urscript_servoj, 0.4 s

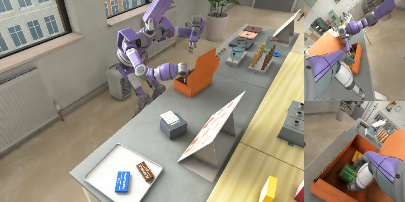R joints 104 24 -53 70 89 -84 -53, 607 -51 26, 0 0 -100, -1 100 0, 45, tips 16 16 124, 23 76 126, 6 76 125, -10 43 56. L joints 96 60 -22 126 99 -94 3, 430 184 188, 1 0 -100, -53 85 0, 94, tips 15 8 124, 24 -101 126, 6 -101 125, -10 -40 66. Torso joints 229. Base. Camera 1381 -1116 925, -58 52 -62, 69 73 -3
servoj([1.8219, 0.4114, -0.9170, 1.2299, 1.5586, -1.4685, -0.9219]) # right
rq_move(135) # right
set_thumb([0.016, 0.016, 0.124]) # right
set_index([0.023, 0.076, 0.126]) # right
set_middle([0.006, 0.076, 0.125]) # right
set_ring([-0.010, 0.043, 0.056]) # right
servoj([1.6797, 1.0387, -0.3919, 2.2078, 1.7209, -1.6326, 0.0442]) # left
rq_move(4) # left
set_thumb([0.015, 0.008, 0.124]) # left
set_index([0.024, -0.101, 0.126]) # left
set_middle([0.006, -0.101, 0.125]) # left
set_ring([-0.010, -0.040, 0.066]) # left
set_torso([0.229])
set_base([0.000, 0.000, 0.0000])

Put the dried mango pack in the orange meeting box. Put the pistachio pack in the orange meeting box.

servoj([1.8104, 0.4103, -0.9187, 1.2269, 1.5520, -1.4598, -0.9302]) # right
rq_move(175) # right
set_thumb([0.016, 0.027, 0.122]) # right
set_index([0.023, 0.070, 0.125]) # right
set_middle([0.006, 0.070, 0.124]) # right
servoj([1.6519, 1.1125, -0.3370, 2.2562, 1.7673, -1.6257, 0.0863]) # left
rq_move(5) # left
set_middle([0.006, -0.102, 0.125]) # left
set_base([0.000, 0.000, -0.0001])
